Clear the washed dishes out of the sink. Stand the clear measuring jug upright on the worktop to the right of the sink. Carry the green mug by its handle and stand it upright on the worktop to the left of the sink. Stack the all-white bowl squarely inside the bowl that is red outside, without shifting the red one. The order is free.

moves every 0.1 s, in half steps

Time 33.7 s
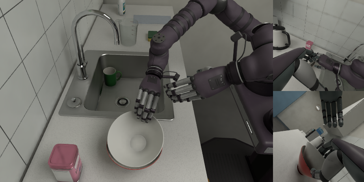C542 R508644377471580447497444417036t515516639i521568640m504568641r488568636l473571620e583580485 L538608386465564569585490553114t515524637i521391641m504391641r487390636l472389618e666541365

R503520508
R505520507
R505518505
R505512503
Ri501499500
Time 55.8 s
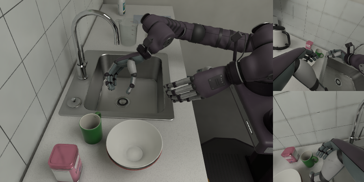C542 R483629398479570432406506535054t515507639i521577640m504577640r488578636l473581621e572622496 L538608386465564569585490553114t515524637i521391641m504391641r487390636l472389618e666541365

hold
hold
hold
hold
hold
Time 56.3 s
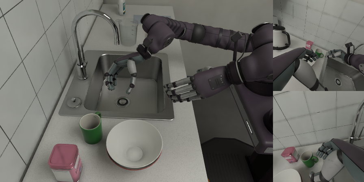C542 R483629398479570432406506534054t515507639i521577640m504577640r488578636l473581621e572622496 L538608386465564569585490553114t515524637i521391641m504391641r487390636l472389618e666541365

done
